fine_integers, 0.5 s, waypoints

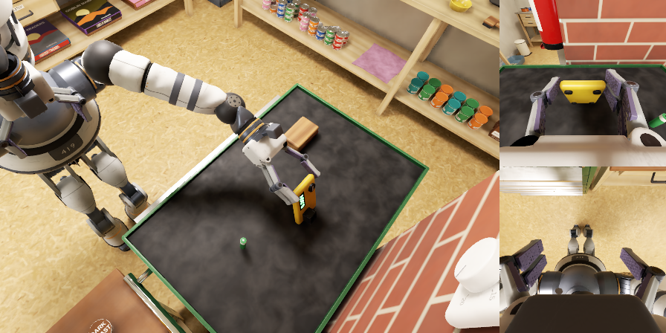R 281 -14 207, 0 0 -100, 0 -100 0, 120. L 694 281 116, 94 0 -34, 0 -100 0, 75. Camera 786 -44 720, -30 40 -87, 75 66 5
28083,-1381,20659,-31409,-7,-21,11996,69405,28066,11569,25639,-41,18095,7473

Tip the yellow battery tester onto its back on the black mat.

28088,-1405,20611,-31410,-6,-9,11999,68593,28092,10911,25885,9,17739,7086
